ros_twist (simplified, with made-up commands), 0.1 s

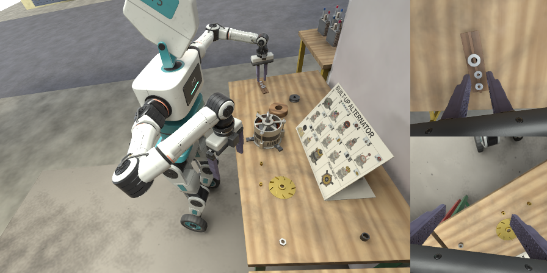R 359 -299 248, 0 0 -100, 40 91 0, 128. L 371 545 54, 0 -1 -100, -92 -39 1, 32. Base. Camera 521 -756 887, -32 63 -71, 94 29 -16

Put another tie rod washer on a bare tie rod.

right_twist: {linear: {x: 0.000, y: 0.000, z: 0.000}, angular: {x: 0.00, y: 0.00, z: 0.00}}
right_gripper: {position: 0.128}
left_twist: {linear: {x: -0.001, y: 0.004, z: -0.005}, angular: {x: 0.03, y: 0.00, z: 0.00}}
left_gripper: {position: 0.032}
cmd_vel: {linear: {x: 0.000, y: 0.000}, angular: {z: 0.00}}
